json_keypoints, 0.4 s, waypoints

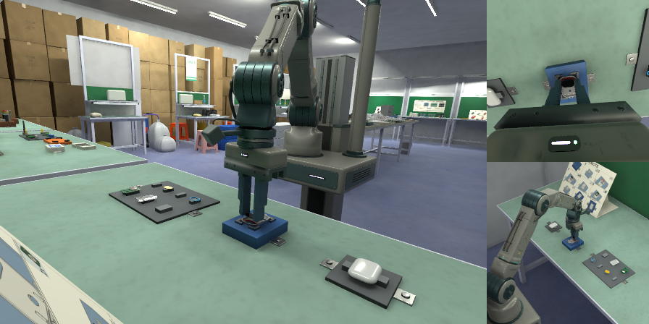R 609 237 48, 1 -1 -100, -6 -100 1, 26. Camera 954 540 240, -71 -67 -22, -69 72 3
{"arm": {"points": [608.0, 238.1, 167.7, 610.1, 260.2, 47.6, 607.5, 214.7, 47.9]}}

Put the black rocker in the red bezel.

{"arm": {"points": [607.9, 238.4, 162.4, 609.9, 259.0, 42.3, 607.5, 216.4, 42.5]}}
